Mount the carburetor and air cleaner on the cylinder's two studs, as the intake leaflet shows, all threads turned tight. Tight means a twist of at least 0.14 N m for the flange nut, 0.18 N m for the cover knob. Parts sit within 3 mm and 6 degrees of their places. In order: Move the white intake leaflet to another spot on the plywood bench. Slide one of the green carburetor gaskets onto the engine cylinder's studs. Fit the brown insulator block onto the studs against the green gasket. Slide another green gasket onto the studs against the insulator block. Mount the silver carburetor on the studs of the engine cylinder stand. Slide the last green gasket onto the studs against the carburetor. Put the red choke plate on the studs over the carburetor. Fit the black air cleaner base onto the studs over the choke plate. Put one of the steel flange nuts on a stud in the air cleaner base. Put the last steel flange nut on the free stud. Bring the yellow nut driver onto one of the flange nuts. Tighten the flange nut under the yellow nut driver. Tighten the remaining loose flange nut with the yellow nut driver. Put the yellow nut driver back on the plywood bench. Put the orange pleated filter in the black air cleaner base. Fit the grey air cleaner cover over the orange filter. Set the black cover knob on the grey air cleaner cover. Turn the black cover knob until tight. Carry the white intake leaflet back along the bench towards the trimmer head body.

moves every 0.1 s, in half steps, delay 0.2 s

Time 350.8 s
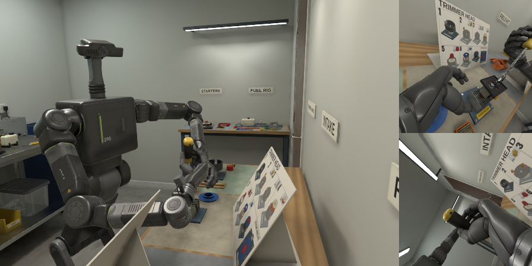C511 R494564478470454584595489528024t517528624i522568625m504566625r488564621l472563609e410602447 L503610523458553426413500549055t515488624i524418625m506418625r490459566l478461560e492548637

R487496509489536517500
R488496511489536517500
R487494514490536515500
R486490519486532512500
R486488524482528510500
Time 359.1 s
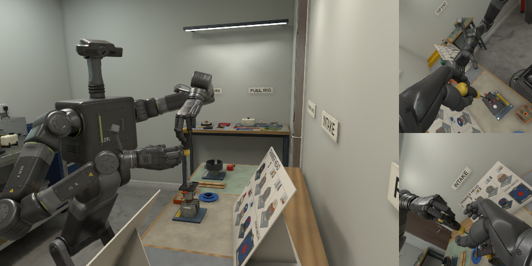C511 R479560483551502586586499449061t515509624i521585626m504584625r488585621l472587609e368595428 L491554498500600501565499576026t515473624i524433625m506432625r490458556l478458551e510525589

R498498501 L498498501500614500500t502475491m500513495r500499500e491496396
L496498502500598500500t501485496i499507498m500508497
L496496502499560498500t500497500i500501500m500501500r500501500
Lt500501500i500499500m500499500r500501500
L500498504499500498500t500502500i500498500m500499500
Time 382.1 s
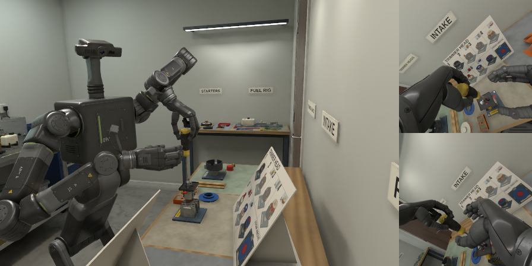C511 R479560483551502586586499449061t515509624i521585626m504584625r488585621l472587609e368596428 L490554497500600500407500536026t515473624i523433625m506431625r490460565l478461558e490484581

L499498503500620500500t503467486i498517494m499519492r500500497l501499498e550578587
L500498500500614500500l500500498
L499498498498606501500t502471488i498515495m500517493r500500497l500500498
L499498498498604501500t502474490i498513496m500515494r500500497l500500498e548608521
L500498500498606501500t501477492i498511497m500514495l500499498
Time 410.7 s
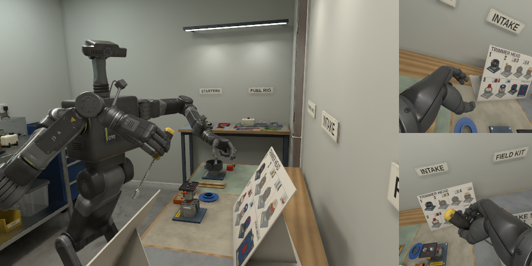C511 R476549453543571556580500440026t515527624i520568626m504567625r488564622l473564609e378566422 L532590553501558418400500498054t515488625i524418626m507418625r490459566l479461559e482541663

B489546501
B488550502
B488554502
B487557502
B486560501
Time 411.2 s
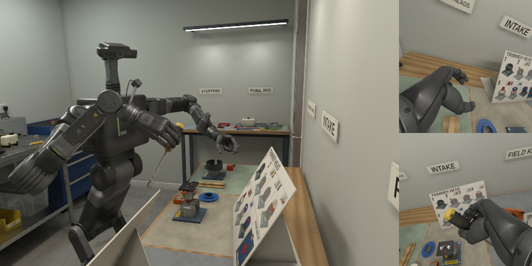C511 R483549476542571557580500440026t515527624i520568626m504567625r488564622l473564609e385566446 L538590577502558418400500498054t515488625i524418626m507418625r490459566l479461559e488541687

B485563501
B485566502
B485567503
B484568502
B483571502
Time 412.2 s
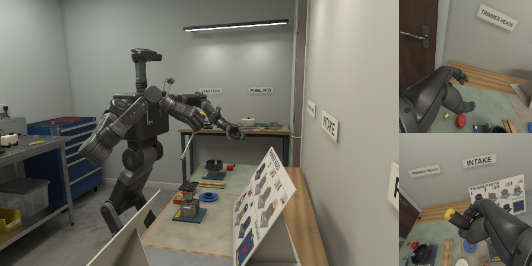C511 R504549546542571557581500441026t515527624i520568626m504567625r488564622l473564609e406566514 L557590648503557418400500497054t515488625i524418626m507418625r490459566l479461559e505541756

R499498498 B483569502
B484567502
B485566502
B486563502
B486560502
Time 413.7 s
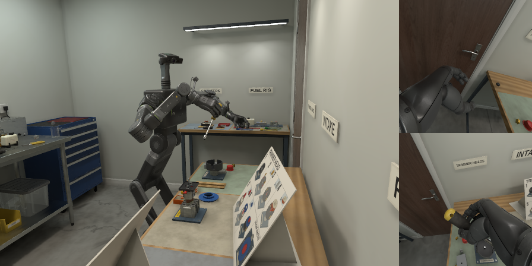C511 R527549630541571558582500443026t515527624i520568626m504567625r488564622l473564609e429566595 L578590732504557418400500495054t515488625i524418626m507418625r490459566l479461559e524541839

B497511500
B499505500
B503504506
B510507520
B518515538
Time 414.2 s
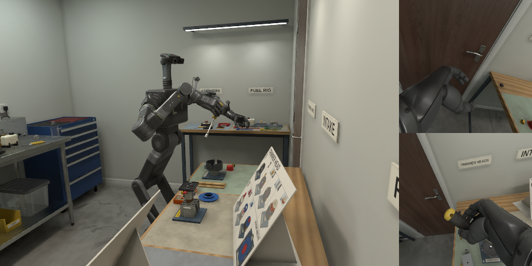C511 R528548635541571558582499443026t515527624i520568626m504567625r488564622l473564609e431566600 L579590737505557418400500494054t515488625i524418626m507418625r490459566l479461559e525541845

B525521554
B530527564
B533529569
B533528568
B529524560
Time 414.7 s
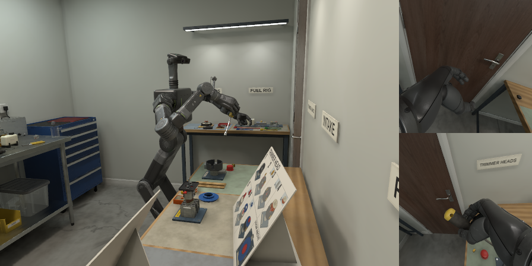C511 R561549655529571564591500460026t515527624i520568626m504567625r488564622l473564609e472566603 L592590765520558421403500476054t515488625i524418626m507418625r490459566l479461559e518541861

B523519549
B515513532
B506506515
hold
hold
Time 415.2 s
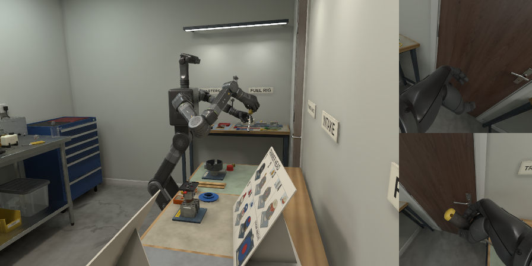C511 R584549676519571568597500474026t515527624i520568626m504567625r488564622l473564609e503566611 L598590790532557424408500461054t515488625i524418626m507418625r490459566l479461559e510541873

hold
hold
hold
hold
hold
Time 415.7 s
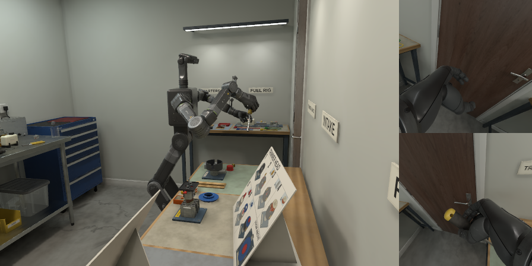C511 R583549675519571568596500474026t515527624i520568626m504567625r488564622l473564609e503566611 L597590789531557424408500462054t515488625i524418626m507418625r490459566l479461559e510541873

hold
hold
R514524476492500502500
R531552453484500504500
R545574432476498506500
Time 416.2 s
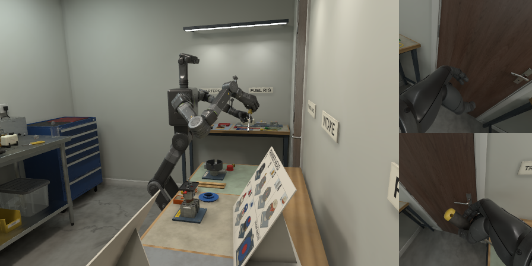C511 R584550675519572567596499474026t515527624i520568626m504567625r488564622l473564609e503566611 L597590789532557424408500462054t515488625i524418626m507418625r490459566l479461559e510541873

R547578428474498507500
R546578427474498507500
R546578429474500507500
R546578429473500505500
R547578431473500505500
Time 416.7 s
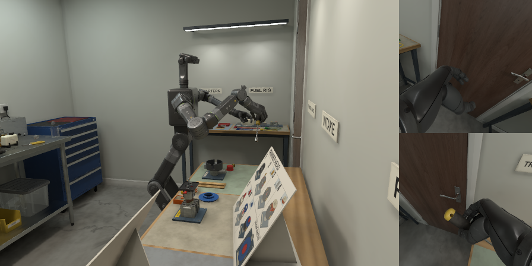C511 R594568658513584552597500475026t515527624i520568626m504567625r488564622l473564609e501568611 L597590789532557424408500462054t515488625i524418626m507418625r490459566l479461559e510541873

R547578428473500505500
R546578429475500505500
R547578428475500505500
R547578431473498505500
R547576431473498505500
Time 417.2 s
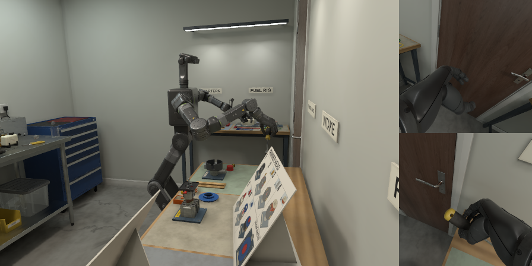C511 R605588640509594534597500476026t515527624i520568626m504567625r488564622l473564609e505571614 L597590789532558424408500462054t515488625i524418626m507418625r490459566l479461559e510541873

R547578431473500505500
R547580431473500505500
R545578432473500505500
R542578436475500505500
R539574442479500503500
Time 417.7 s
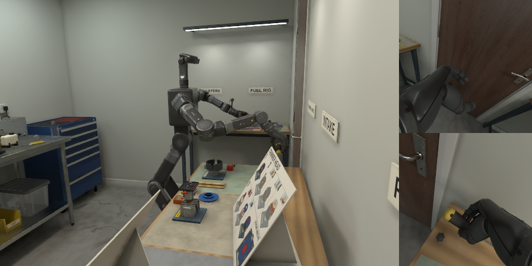C511 R616608623503599514597501477026t515527624i520568626m504567625r488564622l473564609e514573619 L597590789532558425408500462054t515488625i524418626m507418625r490459566l479461559e510541873

R529566457483500502500
R519554472489500501500
R508544486493500499500
R504534495
R500520500
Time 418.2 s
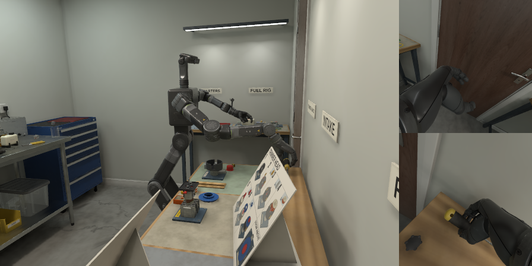C511 R623624613500600502597500477026t515527624i520568626m504567625r488564622l473564609e521575625 L597590789531558424408500462054t515488625i524418626m507418625r490459566l479461559e510541873

hold
hold
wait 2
Rt500536484i500478493m501489495
R496496502
hold
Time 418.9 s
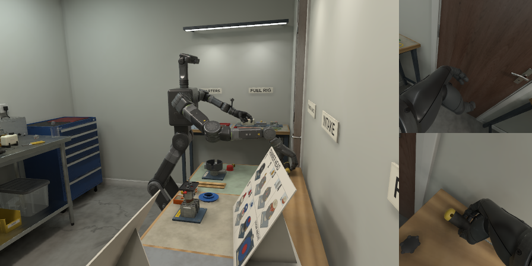C511 R623626613501600502597500477026t515527624i520568626m504567625r488564622l473564609e521576626 L597590789531557424408500462054t515488625i524418626m507418625r490459566l479461559e510541873

R496496502
hold
Ri499480493r500494498
hold
hold
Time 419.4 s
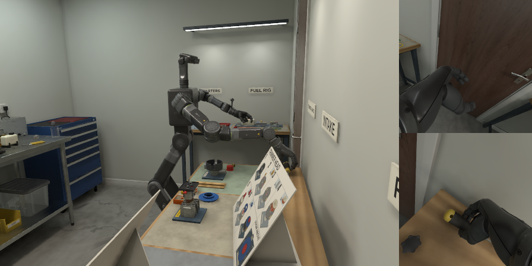C511 R623626613501600502597500477026t514527624i522568626m505567625r488565622l473564609e521576626 L597590789531558424408500462054t515488625i524418626m507418625r490459566l479461559e510541873

R500500500
R500504500t503537485
R500506500
R497508499
R498508501
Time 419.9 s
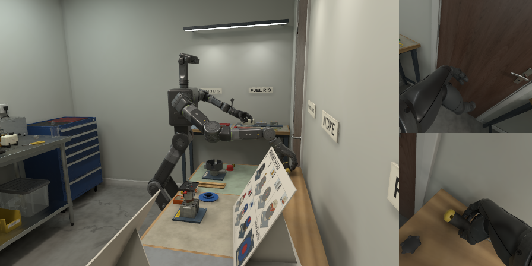C511 R623627613501600502597500477026t514526624i522567625m505567625r487565622l473564609e521576626 L597590789531558424408500462054t515488625i524418626m507418625r490459566l479461559e510541873

R498508501
R498506501
R497508499t504537484i499481494m500489496
R498508501
R500508500
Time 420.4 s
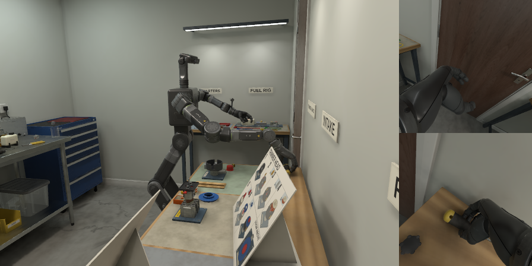C511 R623629613501600502597500477026t514526624i522567625m505567625r487565622l473564609e521577627 L597590789531557424408500462054t515488625i524418626m507418625r490459566l479461559e510541873

R497498499
R497496499
hold
hold
hold
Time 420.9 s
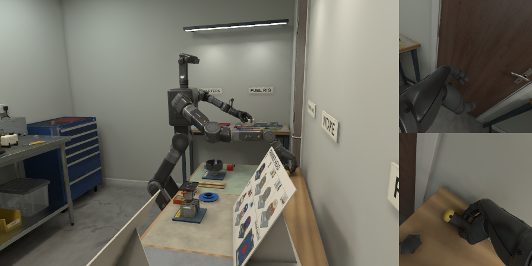C511 R623630613501600501597500477026t514526624i522567625m504567625r487565621l473564609e521577627 L597590789531557424408500462054t515488625i524418626m507418625r490459566l479461559e510541873

hold
R498498501t504534487i499482494m500491496r500495498
Rt501516496i500492498m500496499r500498499
Rt500499500i500501500m500501500r500501500
Rl500501500
Rt500499500i500502500m500502500r500502500l500502500
Rt500499500i500502500m500502500r500503500l500503500
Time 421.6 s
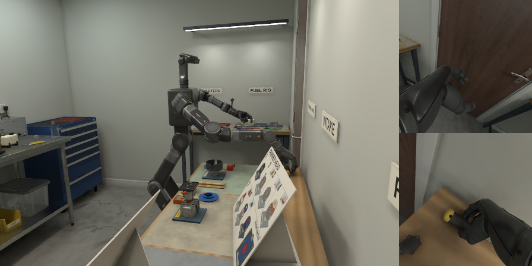C511 R623630613501600501597500477029t515524625i522569626m504568625r487565621l473564609e522577627 L597590789531557424408500462054t515488625i524418626m507418625r490459566l479461559e510541873

Rt500497500i500504500m500504500r500505500l500505500
Rt500491499i500508500m500509500r500510500l500513500
Rt500489500i499511500m500512500r500513500l500515500
Ri499508500m500508500l500513500
Rt500496500i499503500
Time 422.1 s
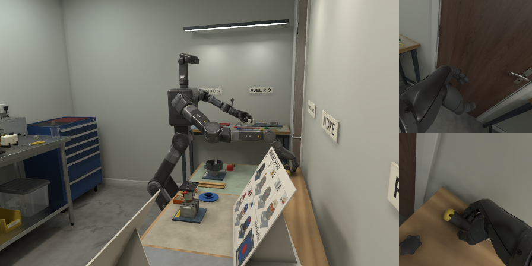C511 R623630613501600502597500477042t515518624i522576626m504575625r487574621l473574609e521577627 L597590789531557424408500462054t515488625i524418626m507418625r490459566l479461559e510541873

hold
hold
R497484499
R497464499
R496444502500502500500
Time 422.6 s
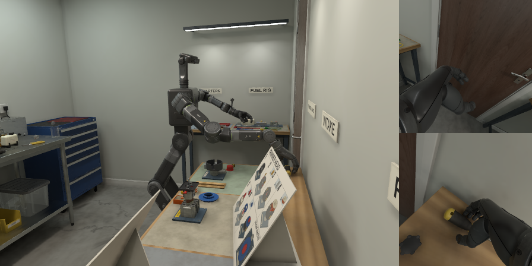C511 R623630613501600502597500477053t515512624i521581626m504581625r487581621l472583609e521577627 L597590789531557424408500462054t515488625i524418626m507418625r490459566l479461559e510541873

R494436506503504501500
R486428517508510498500
R478418530514518497500
R467412543519524494500
R461408549521528493500
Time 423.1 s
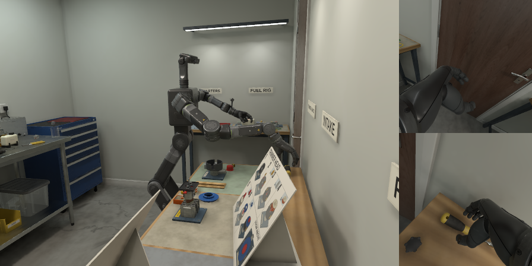C511 R622617615502600504596500473053t515512624i521581626m504581625r487581621l472583609e518574623 L597590789531557424408500462054t515488625i524418626m507418625r490459566l479461559e510541873

R458410553523530492500
R457410555522530490500
R457408555524532489500
R457410555521532488500e480490484
R459412554521530488500
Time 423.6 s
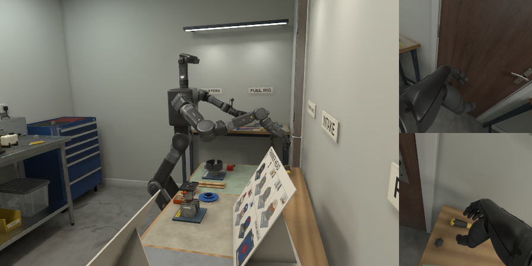C511 R613595628512597520587499451053t515512624i521581626m504581625r487581621l472583609e511573618 L597590789531557424408500462054t515488625i524418626m507418625r490459566l479461559e510541873

R462416551518528488500
R473438538515520490500
R486468519
hold
hold
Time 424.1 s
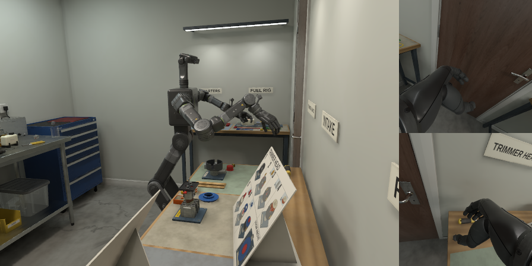C511 R605577639527592529575500433053t515512624i521581626m504581625r487581621l472583609e509572616 L597590789532557424408500462054t515488625i524418626m507418625r490459566l479461559e510541873

hold
hold
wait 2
R500500500
hold
hold
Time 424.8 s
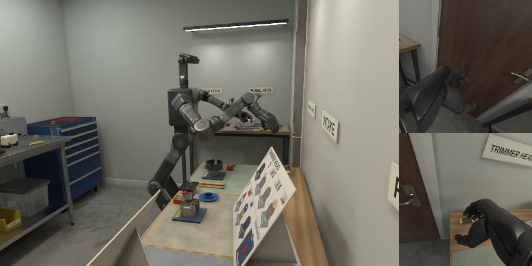C511 R606577639526592530575500434053t515512624i521581626m504581625r487581621l472583609e509572616 L597590789531557424408500462054t515488625i524418626m507418625r490459566l479461559e510541873

hold
Ri500501500
Rt500496501i499505501m500493497r500497500
Rt500488501i497514501m500475485r501480493l501489500
Rt500481500i495520499m501465465r502464475l505467489
Rt501480498i496519497m502473457r502465456l507457468
Ri497511497m502487466r503479457l505469456
Rm501497486r502495473l502489464
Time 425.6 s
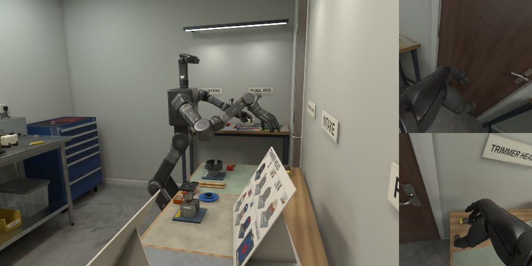C511 R606577639526592530575500434065t515494625i516601625m505546592r489546597l476550598e509572616 L597590789531557424408500462054t515488625i524418626m507418625r490459566l479461559e510541873

Rm500499494r500499488l500499481
Rm500500497r500500495
Rr500500496l501500497 B500500498
Rr500500498 B498498491
B495495478
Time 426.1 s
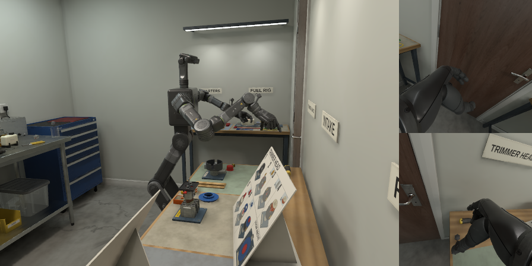C511 R605577639526592530575500433072t515488623i515605624m506543575r490540567l478538561e509572616 L597590789531557424408500462054t515488625i524418626m507418625r490459566l479461559e510541873

Rl500500499 B491492463
B487490449
B485487439
B483485430
B482485425
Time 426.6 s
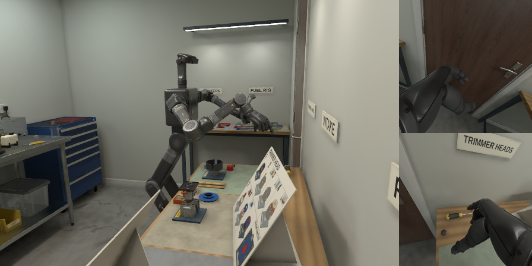C511 R585577619530592526565500424072t515488623i515605624m506543574r490540566l479539560e486572610 L598590769520557421403500475054t515488625i524418626m507418625r490459566l479461559e523541864

B480485421
B480485422
B481485425
B483486430
B485487439
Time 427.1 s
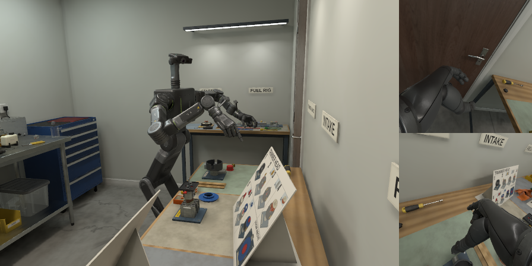C511 R538577589536592517542500409072t515488623i515605624m506543574r490540566l479539560e440572607 L590590730498558418400500502054t515488625i524418626m507418625r490459566l479461559e544541842

B488489449
B491492462
B494495475
B498497489
B503494497
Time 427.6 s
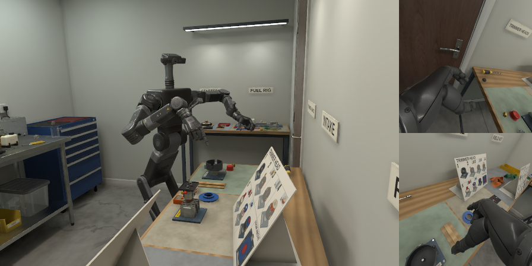C511 R504577577539592510526500403072t515488623i515605624m506543574r490540566l479539560e412572611 L580589707485558420402500519054t515488625i524418626m507418625r490459566l479461559e554541825

B508484499
B513471496
B518460494
B522451492
B524444491
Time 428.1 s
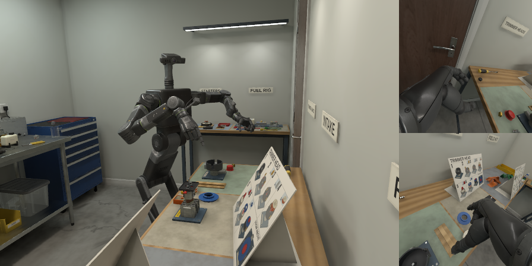C511 R500577568538592509525500403072t515488623i515605624m506543574r490540566l479539560e407572601 L578590696484557420402500520054t515488625i524418626m507418625r490459566l479461559e553541813

B527439491
B528437491
B528437490
B526439490
B525444491
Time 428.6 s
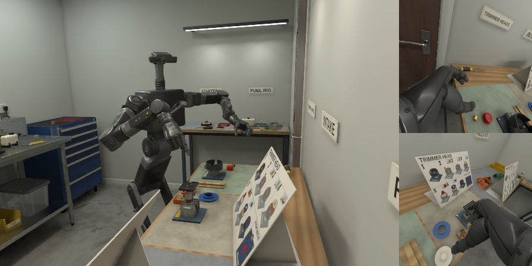C511 R485578533539592509521500402072t515488623i515605624m506543574r490540566l479539560e393572571 L566590659481557420403500523054t515488625i524418626m507418625r490459566l479461559e545541778

B522450492
B518459493
B513469495
B509481497
hold
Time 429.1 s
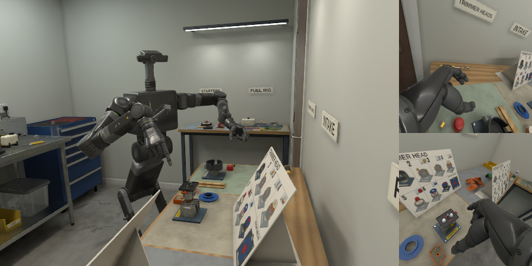C511 R471578506539592508519501402072t515488623i515606624m506543574r490540566l479539560e381572548 L556590630479558421403500526054t515488625i524418626m507418625r490459566l479461559e538541751

hold
hold
hold
hold
hold
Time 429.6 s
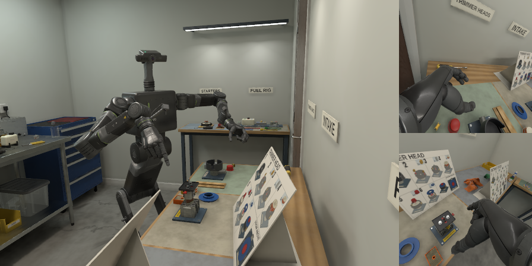C511 R471577506539592507519500402072t515488623i515606624m506543574r490540566l479539560e380572546 L556590630479557421403500526054t515488625i524418626m507418625r490459566l479461559e538541749

hold
hold
hold
R499502507499502498500t500502501
R499528523501510493500t500511501i500494501
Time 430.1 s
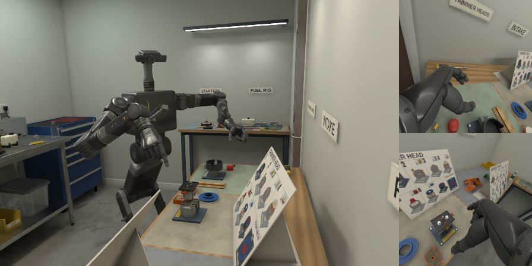C511 R471577505539592507518500402072t515488623i515606624m506543574r490540566l479539560e380572546 L556590629479558421403500526054t515488625i524418626m507418625r490459566l479461559e538541749

R497560545502520483500t500516501i500489501
R495584562504528477500t500513501i500489501
R495588569502532474500i500488500
R497590570500532475500i500488501
R498590572498532476500t500501498i500494500
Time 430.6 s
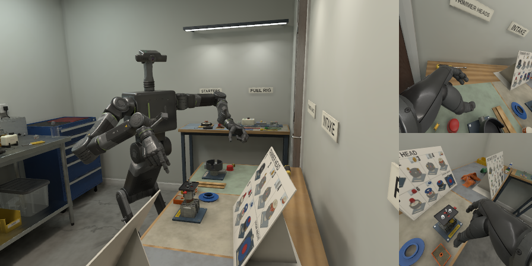C511 R471591515551586501502500400049t515504627i515592625m506543574r490540566l479539560e374581553 L556590629479557421403500526054t515488625i524418626m507418625r490459566l479461559e538541749

R500592571498532476500t500507499i500495500
R501590568497532474500t500506500i500491499m500500499r500500499e489574575
R504590562496530477500t500499500i500498500m500501500r499500500e496570575
R508582552496524480500t500502500m500500501
R517570532496516489500m500500501
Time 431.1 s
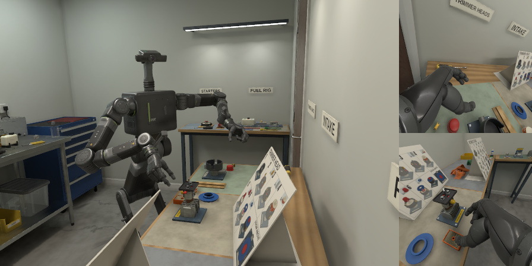C511 R472614532567573483475500403040t515508625i515581625m506544574r490540566l479539559e370599569 L556590629479557421403500526054t515488625i524418626m507418625r490459566l479461559e538541749

R523554513497510495500
R518530499499504498500r501500500
hold
hold
hold
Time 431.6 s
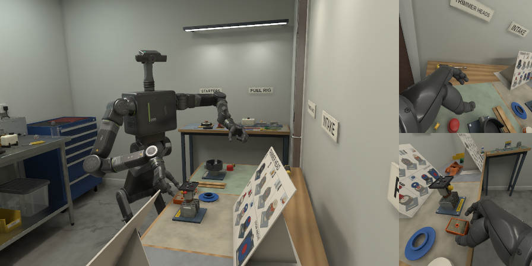C511 R475623535568570478469500405038t515511625i515583625m506544575r490540566l478539559e373606577 L556590629479557421403500526054t515488625i524418626m507418625r490459566l479461559e538541749

hold
hold
R501500497
R500500496
R500500496
hold
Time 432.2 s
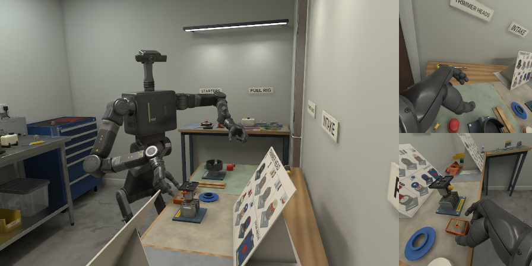C511 R475623535568570478469500405038t515511625i515583625m506544575r490540566l479539559e373606577 L556590629479557421403500526054t515488625i524418626m507418625r490459566l479461559e538541749

hold
hold
R514512492
R527524487
R533530486500502500500
R526528490
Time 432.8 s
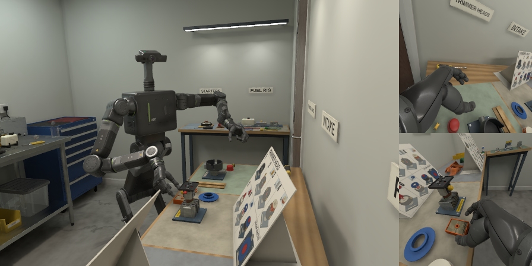C511 R477624534568570478469500405038t515511625i515583625m506544575r490540566l479539559e376607577 L556590630479557421403500526054t515488625i524418626m507418625r490459566l479461559e538541749

R515522494e514504501
R505516497
R500508496
R499504498
hold
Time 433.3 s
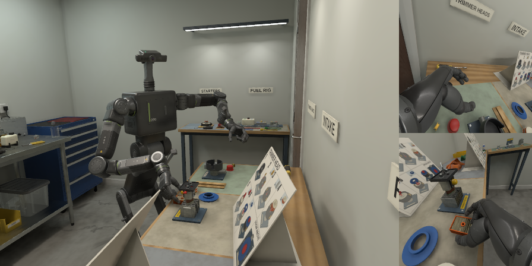C511 R481630532568570477468500405038t515511625i515583625m506544575r490540566l479539559e379608578 L556590629479557421403500526054t515488625i524418626m507418625r490459566l479461559e538541749

Rt500502500i500497500
Rt500508500i500495500
Rt500505500i500495500
Rt500504500i500495500
Rt500503500i500495500
hold
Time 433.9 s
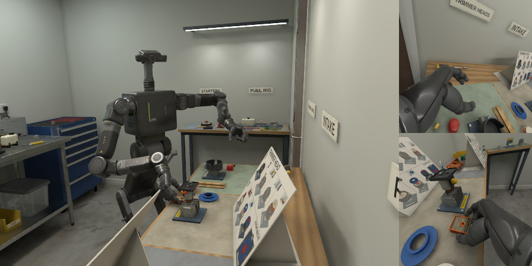C511 R481630532568570477469500405030t516516625i515578625m506544575r490540566l479539559e379608578 L556590629479557421403500526054t515488625i524418626m507418625r490459566l479461559e538541749

Rt499500500i500499500
Rt500504499i500495499m500500498r500500498l500501499
Rt500505499m500500497r500500497l501500497
Rt500506499i500494499m500500497
Rt500506499m500500497r500500497l501500497
Rm500500497r500500497
Rm500500497l500501498
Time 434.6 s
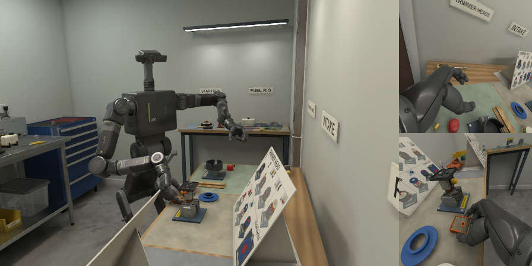C511 R481630532568570477469500405027t515517624i515575625m506544571r491540563l479539557e379608578 L556590629479557421403500526054t515488625i524418626m507418625r490459566l479461559e538541749

Rm500500497r499501498
R499494498
R499486498m500500498r499501498l500501499
R499470498499498498500
R499454498499496498500
R498434496500488500500e490476469
